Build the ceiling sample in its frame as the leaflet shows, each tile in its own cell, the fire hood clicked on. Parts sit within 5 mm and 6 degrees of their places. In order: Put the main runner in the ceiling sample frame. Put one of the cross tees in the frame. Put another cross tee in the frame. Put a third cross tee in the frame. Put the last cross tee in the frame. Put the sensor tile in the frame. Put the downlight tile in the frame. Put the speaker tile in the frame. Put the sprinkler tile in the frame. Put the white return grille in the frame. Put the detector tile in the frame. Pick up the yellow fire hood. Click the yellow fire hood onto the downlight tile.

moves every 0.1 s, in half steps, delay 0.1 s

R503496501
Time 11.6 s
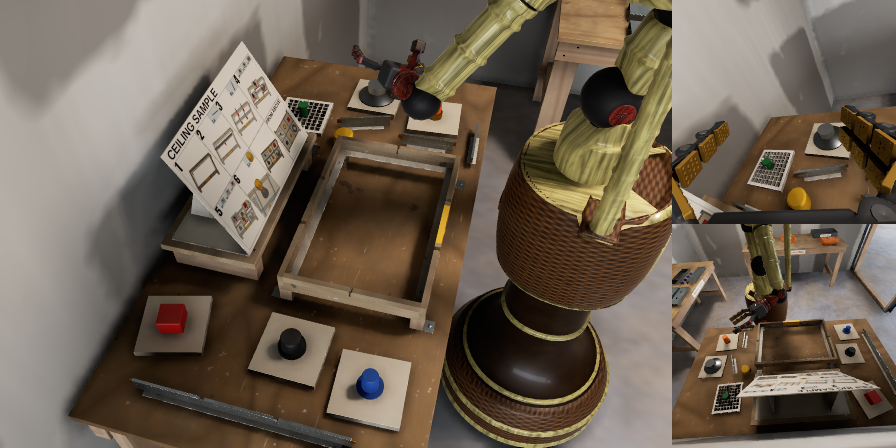C548 R520712575475523594591540514132e609620513

R503496501 E492490
E473469
E453445
E443435
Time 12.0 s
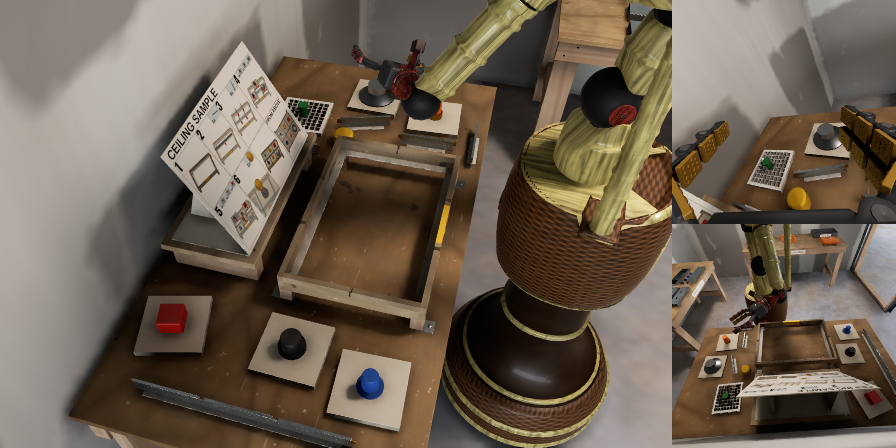C548 R520712575475523594591539514132e609620513

E454447
hold
hold
hold
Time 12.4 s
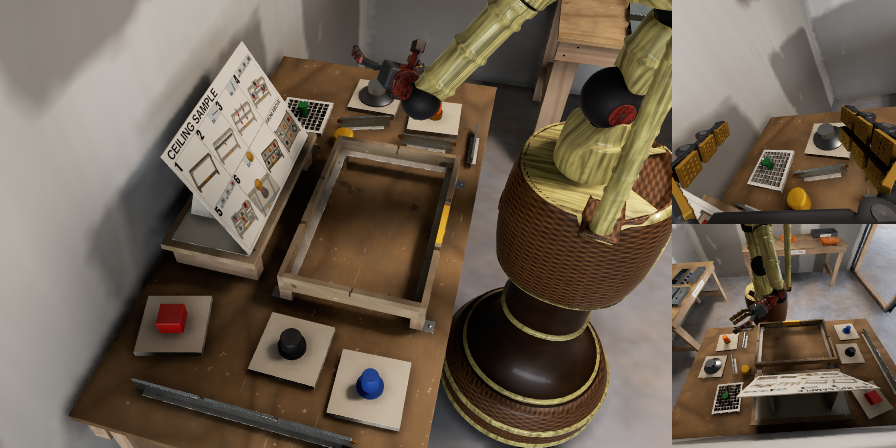C548 R520712575475523594591539514132e609620513

hold
hold
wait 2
B499504502
B498513506
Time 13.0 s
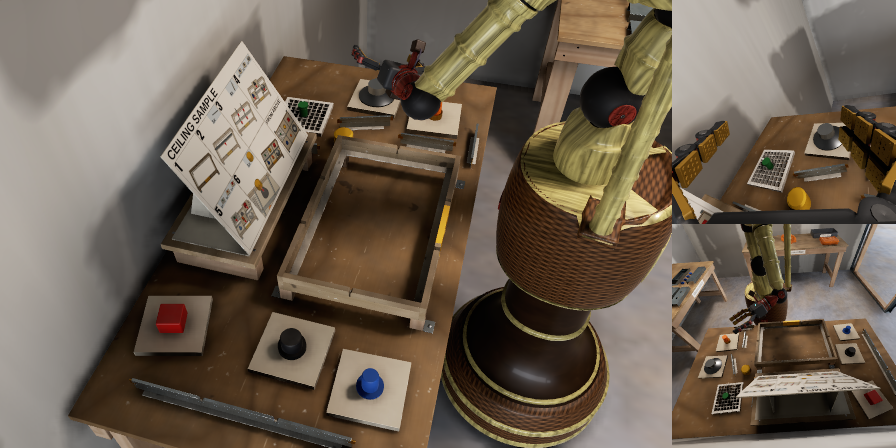C548 R520712575475523594591539514132e609620513

B496524511
B493534515
B491543519
B490549522
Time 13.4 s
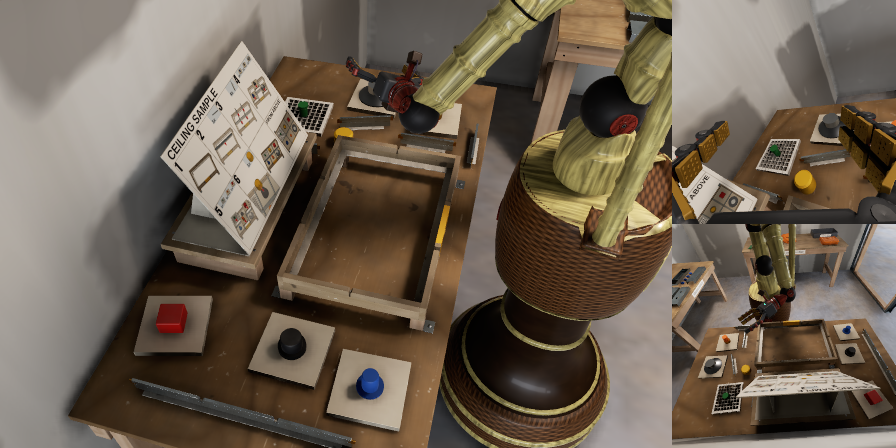C548 R515712561472523593590540517132e607620504

B490552524
B490551524
B490548522
B492542519
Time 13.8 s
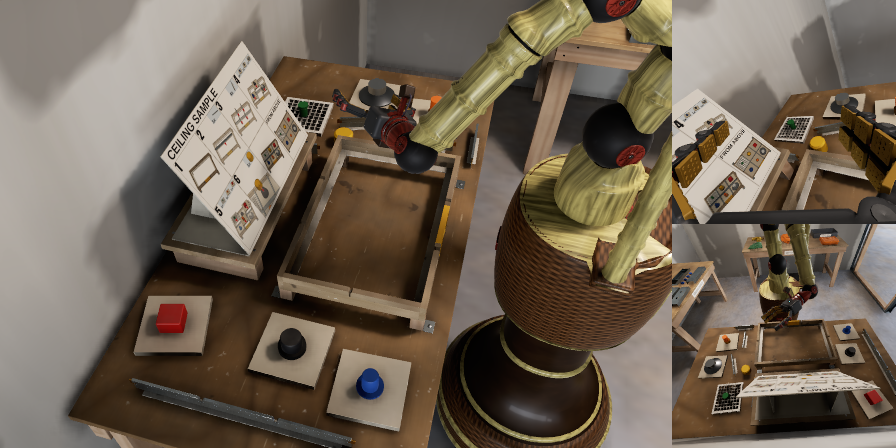C548 R507712530466523591589539523132e603620481

B494534515
B496523510
hold
hold
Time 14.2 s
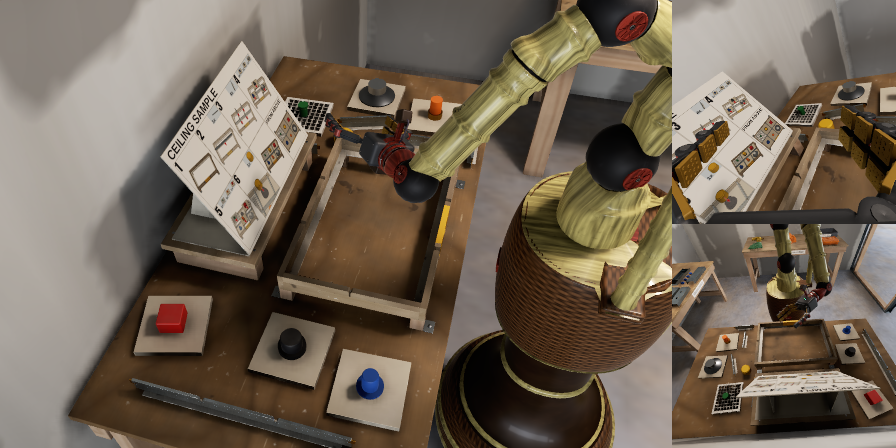C548 R504712513463523590588539526132e601620465

hold
R500500493495502503460 B500500500
R495504477490506506460
R489510467483510511460
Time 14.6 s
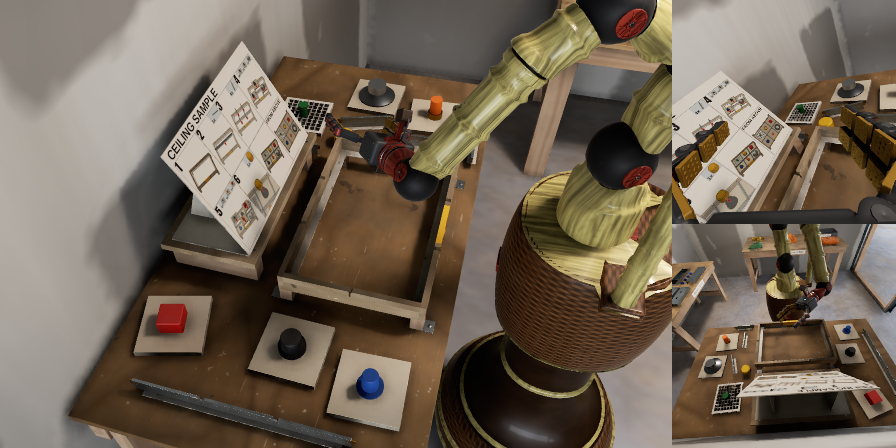C548 R504713513463525590588541524132e601620464

R485518465476512515500
R482522460471514518500
R482522452470516519460
R480522446470518519460
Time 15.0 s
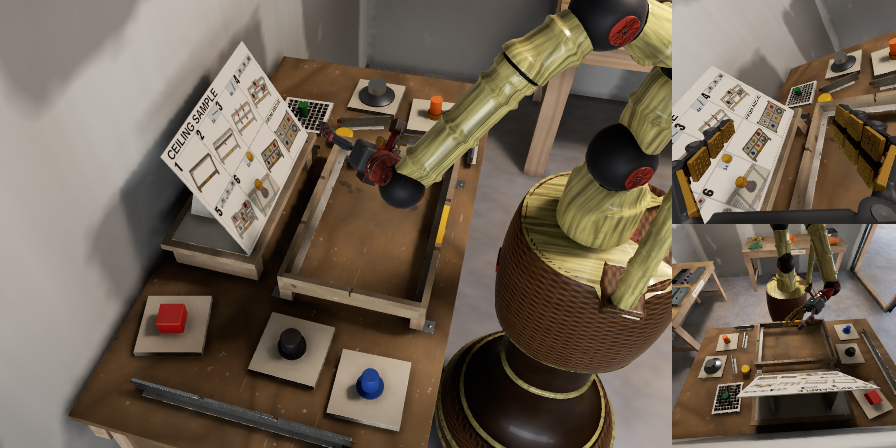C548 R500717504468536588584554508118e597621462

R479522440470518519460
R478524438470518519460
R476524435470518519460
R476524432470518519460
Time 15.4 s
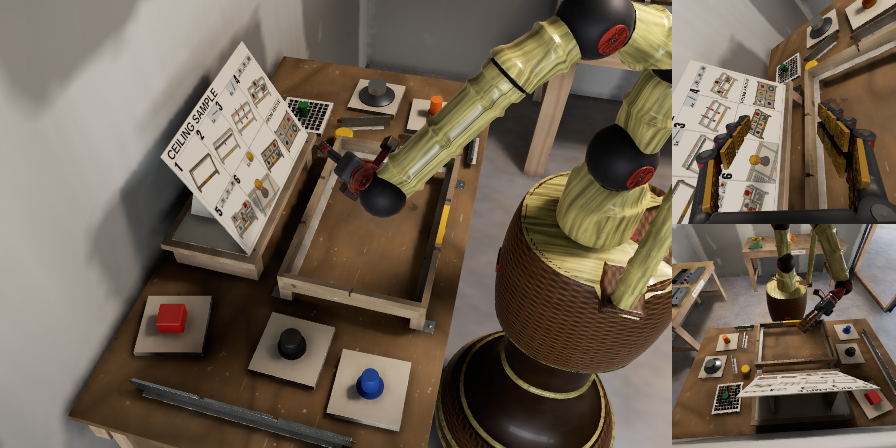C548 R495723492474550583575565485082e592622458

R474522429470518519460
R474522424470518519462
R473520423470518519500
R472522418470520519500
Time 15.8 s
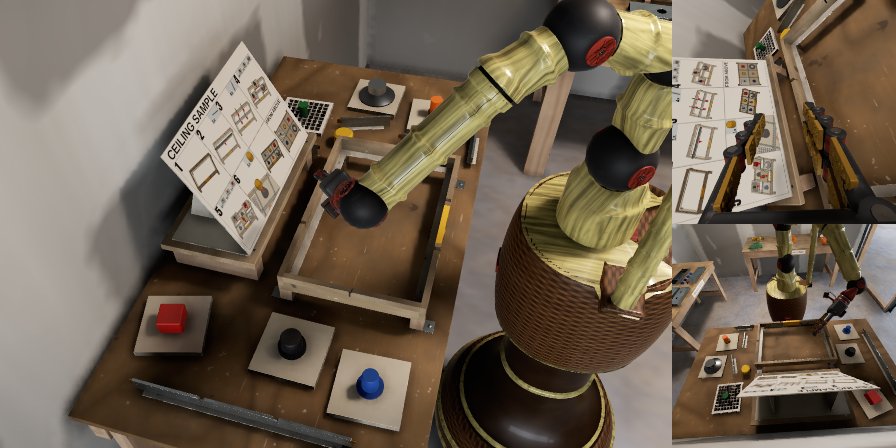C548 R488728476477563574562569461045e587624454

R469520418470520519500
R467520414468520517500
R468518411468520517500
R467514410468520517500
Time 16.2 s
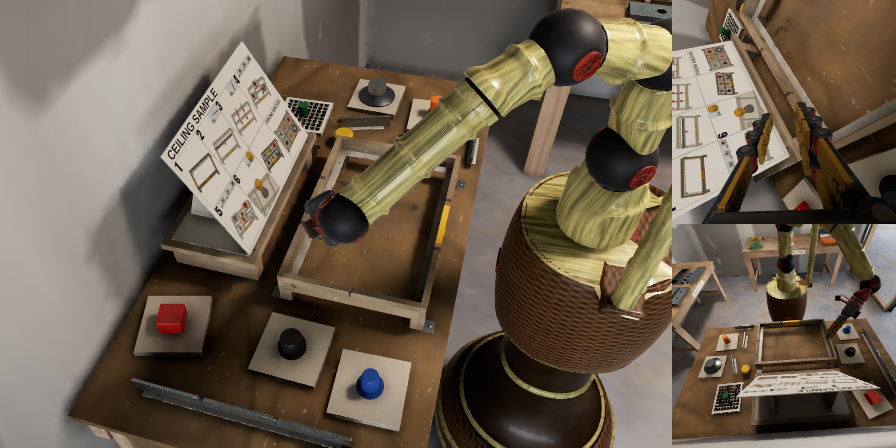C548 R481733458478574563545565439030e581627450

R469514409468522517500
R468514407468522517500
R467512405470522516500
R464510402470522516500
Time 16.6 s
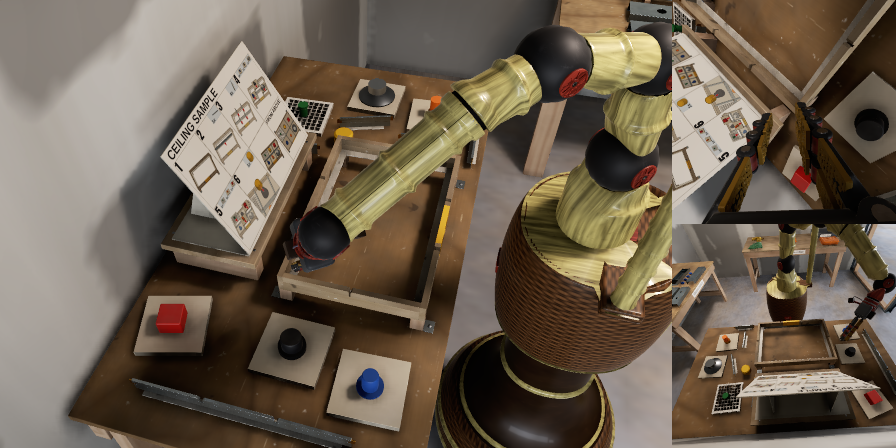C548 R474737439478583550526555421030e576630444

R462508401470522516500
R463510403469522515500
R463506403469524515500
R463504403469524515500
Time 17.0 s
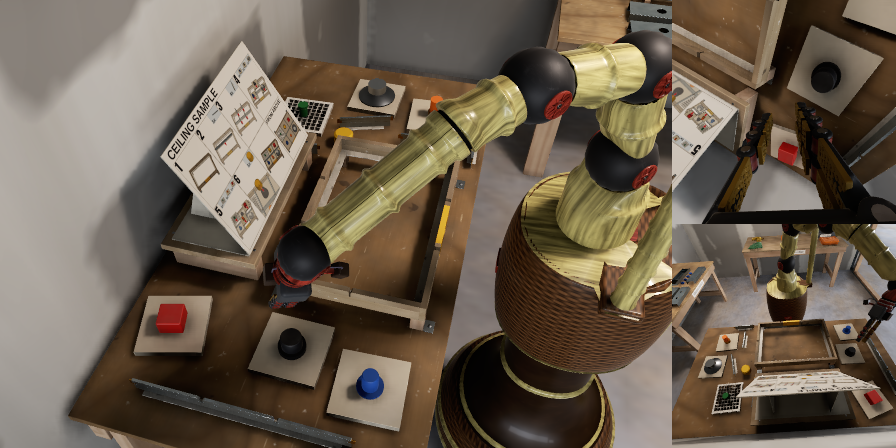C548 R465739418476590537507539408030e570635438

R460502402469524515500
R460502402469524515500
R459500405469524515500
R461498411470522512500
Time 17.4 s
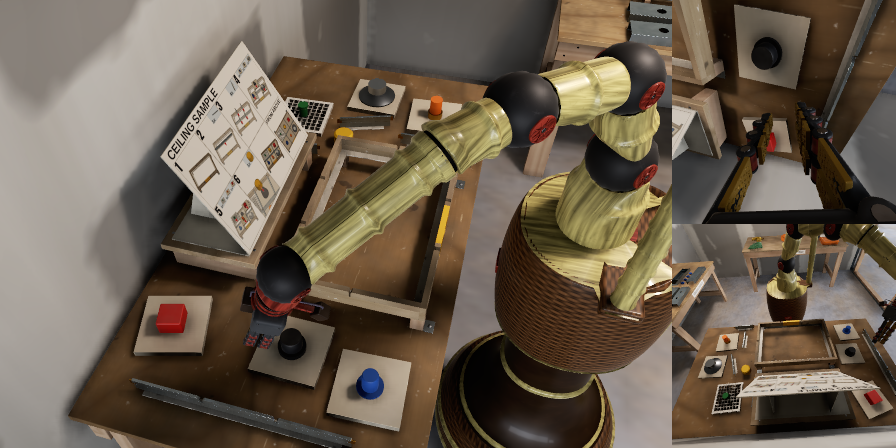C548 R456740397472593522487519403030e564641432

R464498421473520510500
R474496440479516508500
R484496463485510507500
R493494485
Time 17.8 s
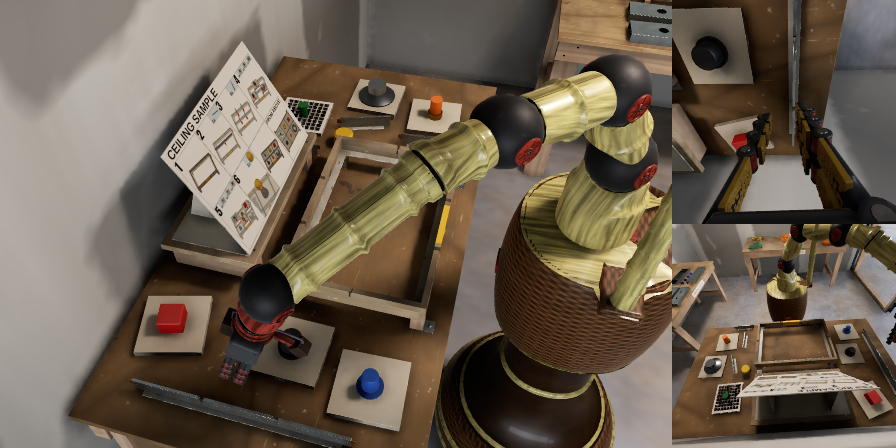C548 R449741382469594511473502404030e559647427

hold
hold
hold
R503496501
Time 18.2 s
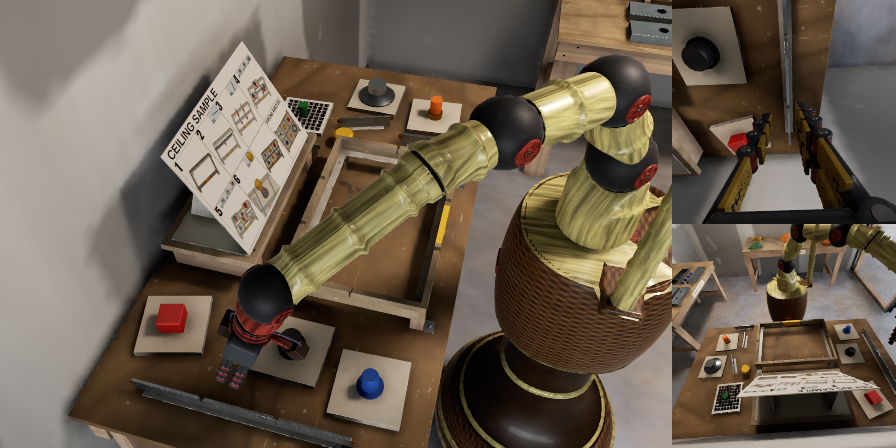C548 R448741381468594510472500404030e559647427

hold
R504494502
R507492503
hold
Re498526497
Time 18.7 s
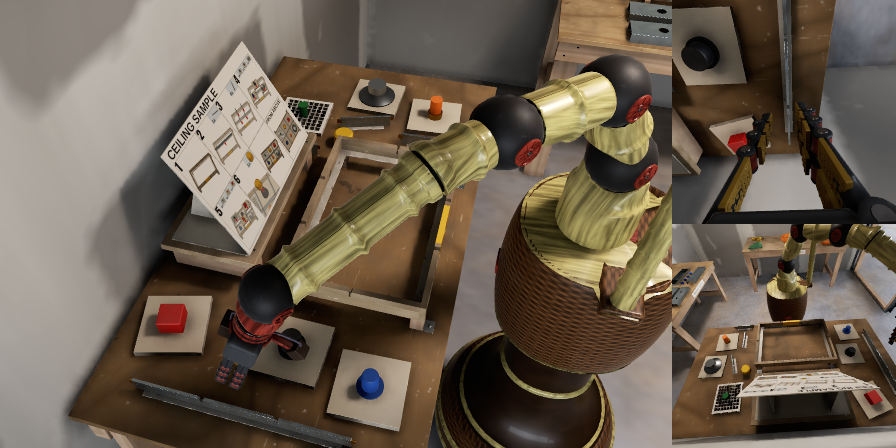C548 R449740381467594509472500404030e559647427

hold
hold
hold
R504506502e492532495
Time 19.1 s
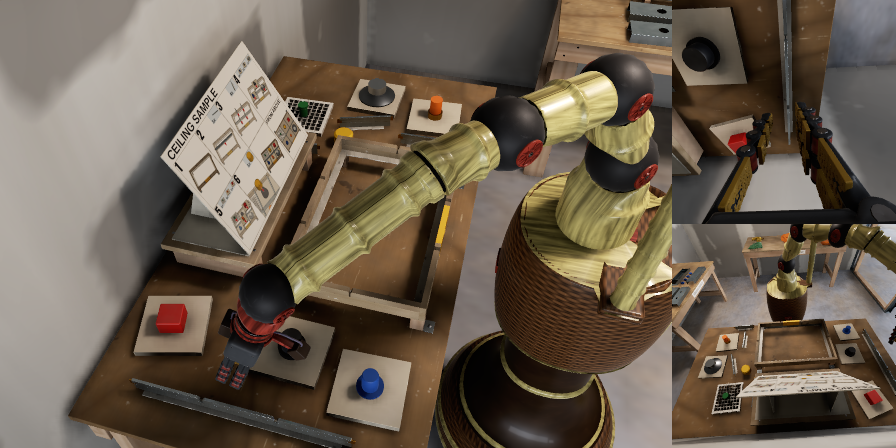C548 R449740381467594509472500404030e560648427

R504524502e492548495
R504544502e491562494
R501548502e491564494
R503556501e491566494
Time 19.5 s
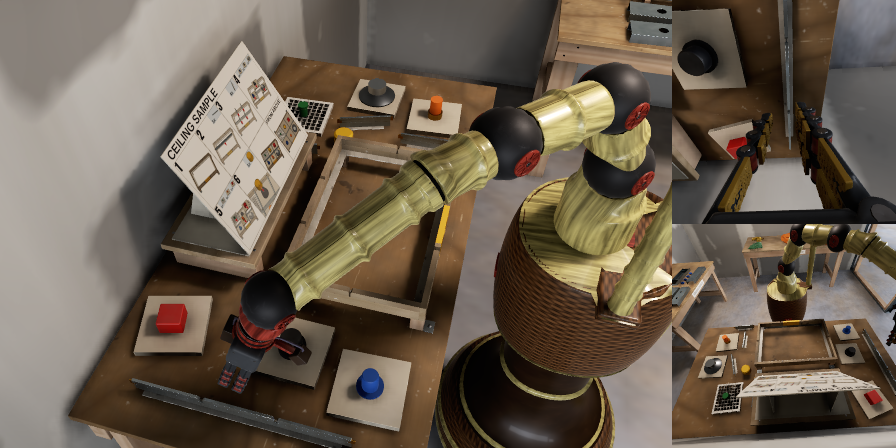C548 R449745381467594509472500404030e560654427

R504552502e491560494
R503540501e491554494
R504534502e492552495
R504526502e492548495
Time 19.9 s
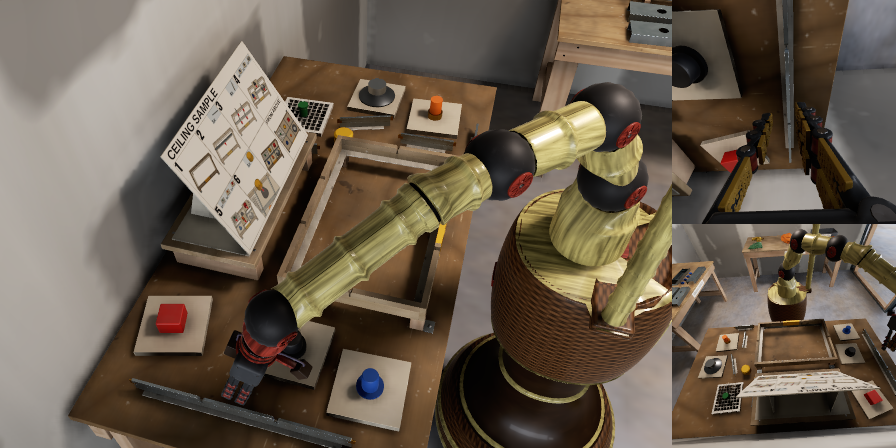C548 R449757381467594510472500404030e560664427

Re492534495
hold
hold
hold
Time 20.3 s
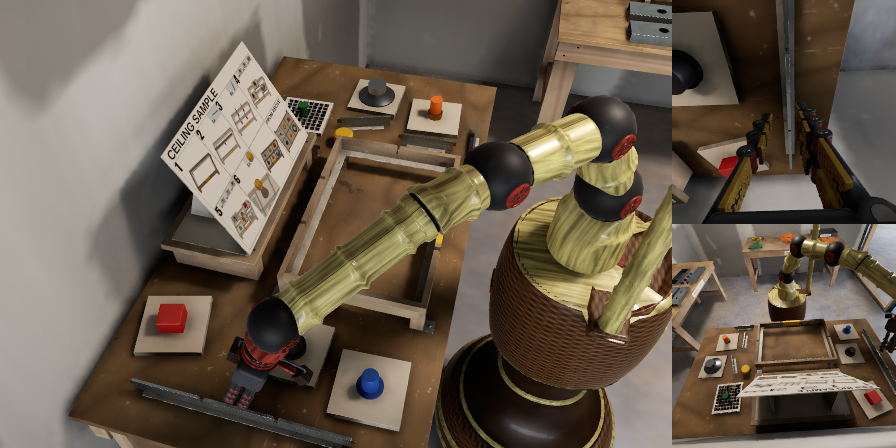C548 R449760381467594509472500404030e560669427

hold
R502512499
R501526497
R499548494499500503500
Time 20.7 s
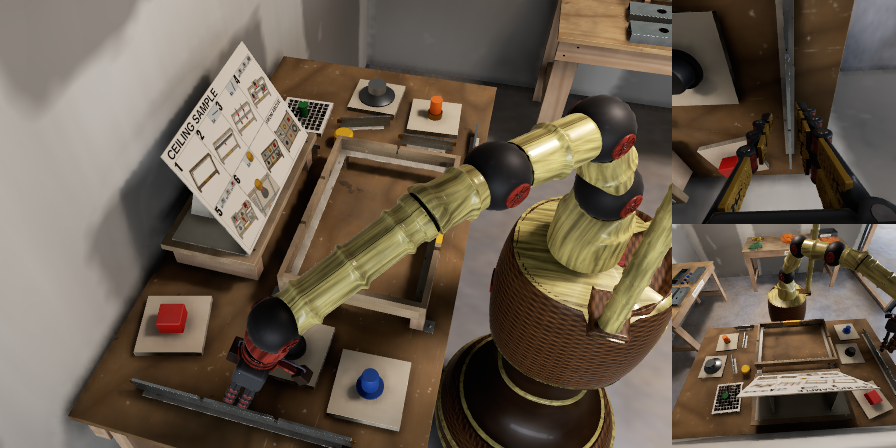C548 R449761381467594509472500404030e560670427

R495560492
R494564494
R491556501
R490540504
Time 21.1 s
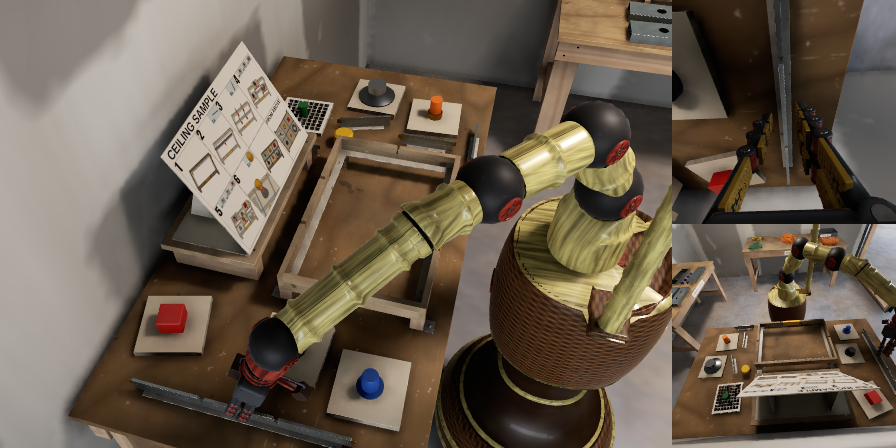C548 R447773379467594510472500404030e557676425

R492526505
R497512502
hold
hold
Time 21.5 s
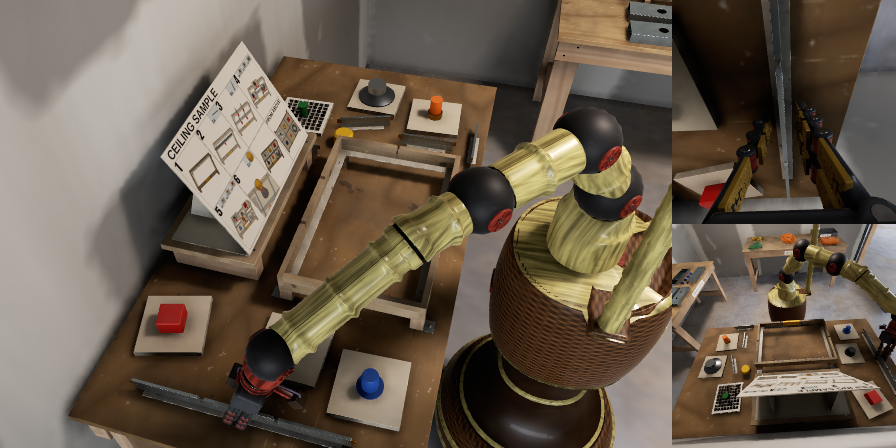C548 R445781380467594509472500404030e555680424

hold
R502496503500500500470
hold
hold
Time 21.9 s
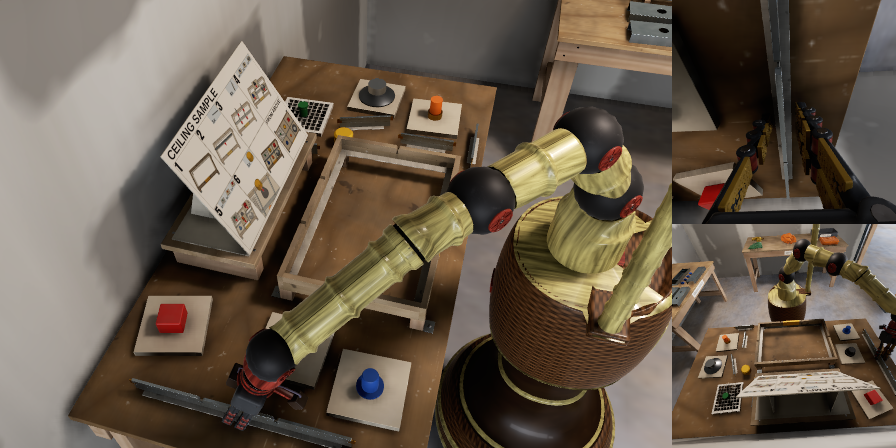C548 R445780380466594509472500404030e555680424

hold
hold
hold
hold
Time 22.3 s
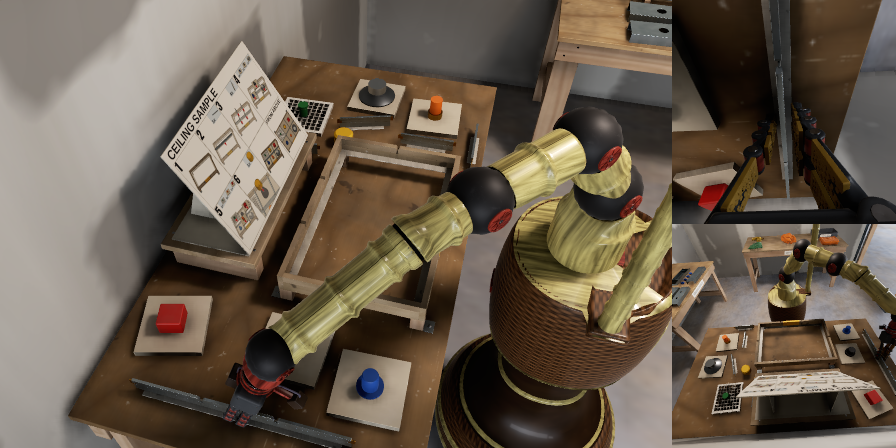C548 R445781380466594509472500404015e555680424

hold
hold
hold
hold
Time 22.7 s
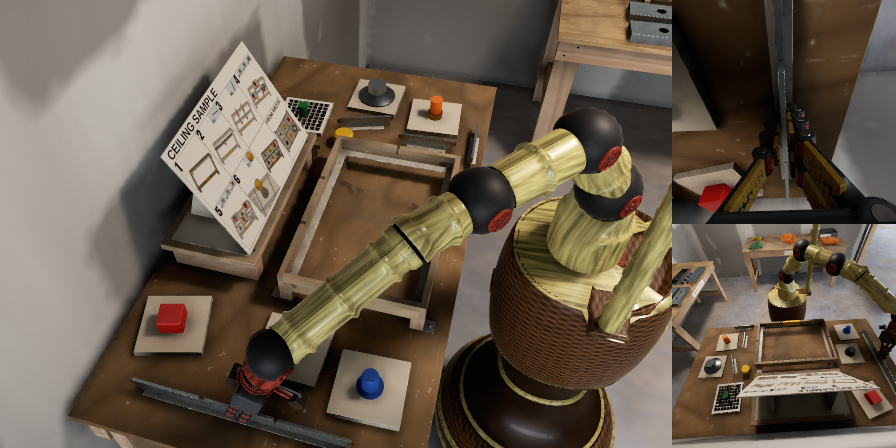C548 R445781380466594509472500404005e555680424

hold
R503478501
R504458502
R506426506500498500500
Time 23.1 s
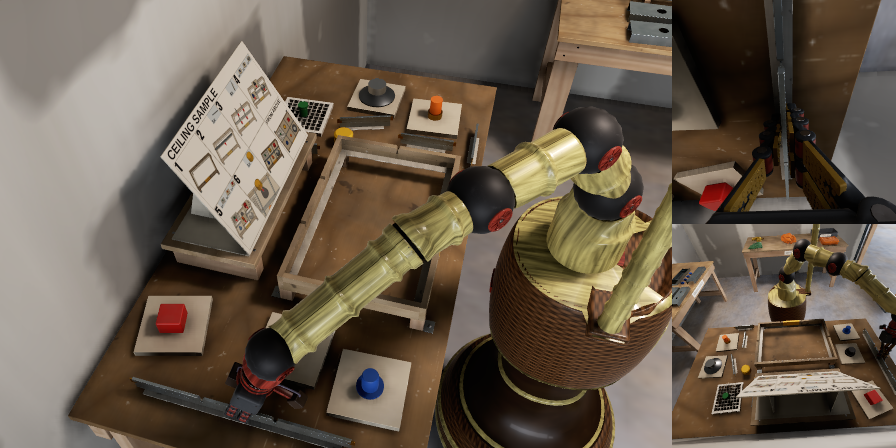C548 R445779380466594509472500404005e555680424

R511406514500496500500
R520398532500488500500
R531406554500482500500
R542426575499474498500e545438557
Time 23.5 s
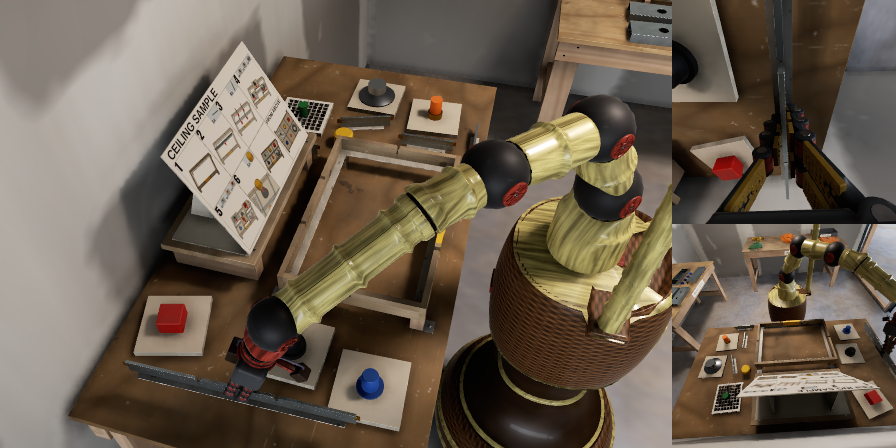C548 R448761384465594507478499402005e559669428

R552446590501468497500e549442563
R557472599501464497500e552450564
R558484600502464499500e551454562
R559496602502464496500e547464560
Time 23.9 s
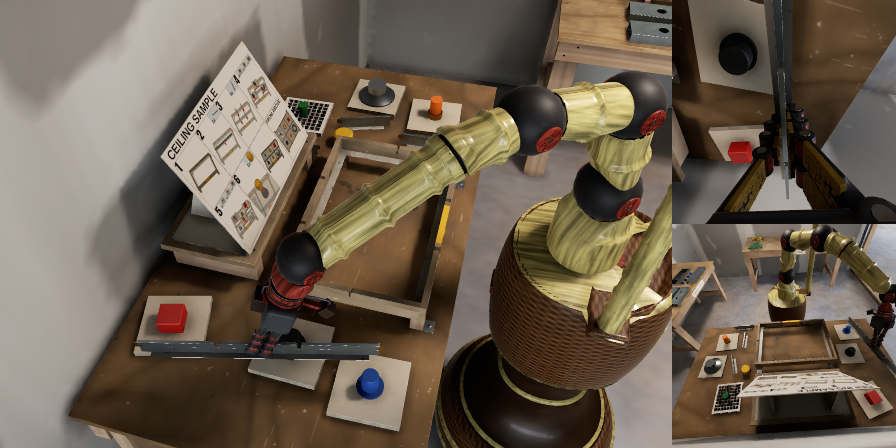C548 R458752402465593498501499400005e572654442

R559496602501464497500e545468557
R558496603501464497500e546472554
R559498602502464499500e545478550
R559496602502464499500e543484546
